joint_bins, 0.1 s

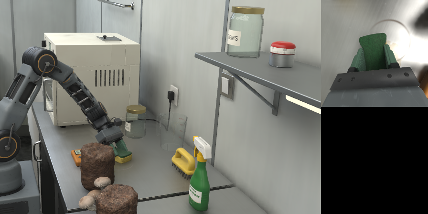R joints -22 25 115 120 -50 125, 504 47 928, 35 -57 -74, -85 -52 0, 46. Torso joints 470. Camera 62 -1427 1596, 37 88 -29, 93 -37 5

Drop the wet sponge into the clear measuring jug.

124 128 127 130 125 130 121 128
